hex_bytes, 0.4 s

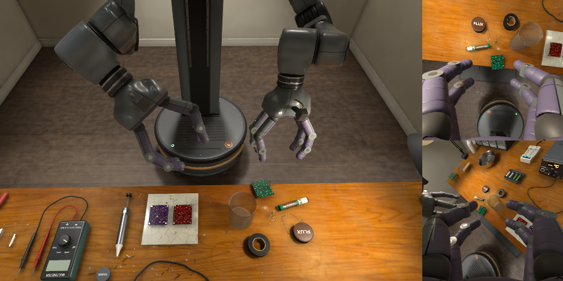R -47 445 342, 67 68 -30, -67 36 -65, 56, tips 22 -38 175, 22 37 176, -22 37 176, -22 -37 176. L 186 557 425, -1 93 -37, -99 -5 -11, 82, tips 22 51 176, 22 -50 176, -22 -50 176, -22 50 176. Camera 1473, 1 77 64, 100 -1 0

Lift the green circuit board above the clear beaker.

90C7CF9968436BF8C69AD8008008008008008008008008008008008007CE8B1B358AA5626C1753800800800800800800800800800800800800
